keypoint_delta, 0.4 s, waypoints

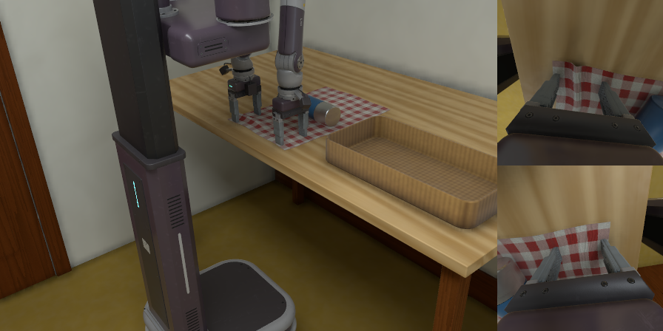R 84 651 1363, 0 100 0, -83 0 -56, 75. L -47 651 1542, 1 100 0, 83 -1 56, 75. Base. Camera 665, -3 48 88, 100 6 0

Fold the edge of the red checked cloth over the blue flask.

R501502501491499494508499505 L499501500493499495509499506 B500500500
